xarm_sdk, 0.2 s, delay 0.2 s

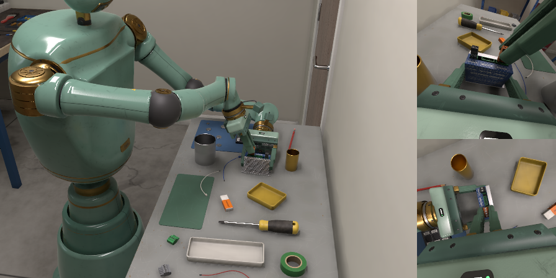R 536 107 86, 43 3 -90, 7 -100 0, 12. L 557 113 26, 8 -92 -38, -100 -9 0, 80. Base. Camera 761 -1002 801, -27 81 -52, 95 31 0
right.set_servo_cartesian([535.5, 106.5, 86.4, 179.9, -25.3, 4.3])
right.set_gripper_position(90)
left.set_servo_cartesian([556.6, 113.1, 26.2, -179.3, -67.7, -85.7])
left.set_gripper_position(616)
base.move(0.0, 0.0, 0.0)

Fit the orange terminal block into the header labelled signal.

right.set_servo_cartesian([535.7, 106.6, 82.5, 179.9, -25.2, 4.3])
right.set_gripper_position(0)
left.set_servo_cartesian([555.3, 113.6, 16.7, -179.2, -66.7, -85.9])
left.set_gripper_position(536)
base.move(-0.1, 0.2, 0.0)
